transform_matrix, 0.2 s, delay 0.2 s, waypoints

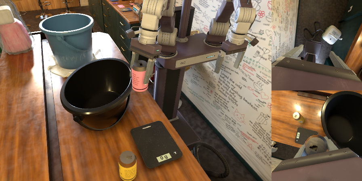R 426 -519 1269, 12 -23 -96, -89 -45 -1, 61. L 407 -32 1186, 0 0 -100, 0 -100 0, 110. Camera 1029 -774 1734, -72 29 -63, 37 93 0
right matrix: 0.432 -0.893 0.123 0.426 -0.863 -0.449 -0.233 -0.519 0.263 -0.005 -0.965 1.269; gripper: 0.061
left matrix: 1.000 0.000 -0.003 0.407 0.000 -1.000 0.002 -0.032 -0.003 -0.002 -1.000 1.186; gripper: 0.110

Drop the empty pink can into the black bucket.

right matrix: 0.438 -0.892 0.113 0.336 -0.863 -0.452 -0.226 -0.529 0.253 0.002 -0.967 1.287; gripper: 0.056
left matrix: 1.000 0.000 -0.001 0.407 0.000 -1.000 0.001 -0.033 -0.001 -0.001 -1.000 1.186
